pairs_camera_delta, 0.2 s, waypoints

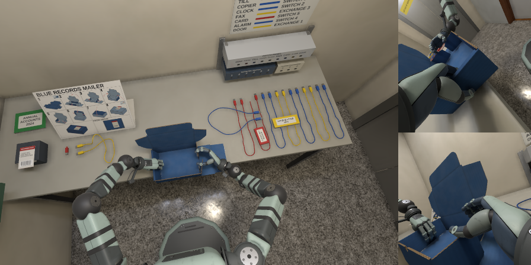R -7 131 1182, -99 15 5, -15 -99 1, 46, tips 16 12 105, 17 71 105, 4 71 105, -8 69 102. L -230 193 1221, 6 35 94, -98 18 -1, 22, tips 13 -27 103, 18 -61 105, 3 -63 105, -10 -68 102. Base. Camera 2084, 0 -35 -94

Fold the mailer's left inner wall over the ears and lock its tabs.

R: position x=-1 y=-1 z=+1 rotation rx=-0.1 ry=+0.0 rz=+0.0 grip=+3 thumb thumb_x=-4 thumb_y=-4 thumb_z=+0 index index_x=+0 index_y=-1 index_z=+0 middle middle_x=+0 middle_y=+0 middle_z=+0 ring ring_x=-3 ring_y=+3 ring_z=+0 | L: position x=-1 y=-1 z=+1 rotation rx=-0.1 ry=+0.0 rz=+0.0 grip=-16 thumb thumb_x=+1 thumb_y=-8 thumb_z=-3 index index_x=+0 index_y=+9 index_z=-2 middle middle_x=+0 middle_y=+4 middle_z=-1 ring ring_x=+0 ring_y=+1 ring_z=+0 | base forward=+0 left=+0 turn_left=+0.0
